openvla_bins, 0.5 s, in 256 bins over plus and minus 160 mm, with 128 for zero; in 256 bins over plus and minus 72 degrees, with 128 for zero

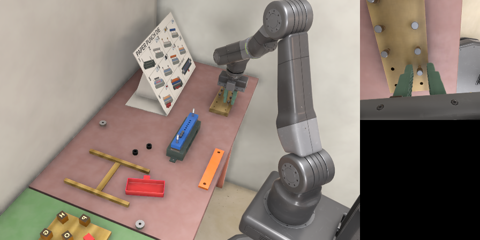R 204 -82 1452, -7 76 65, 93 29 -24, 22. Base. Camera 908, 7 -76 -65

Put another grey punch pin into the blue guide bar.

128 128 128 128 128 128 0 128 128 128
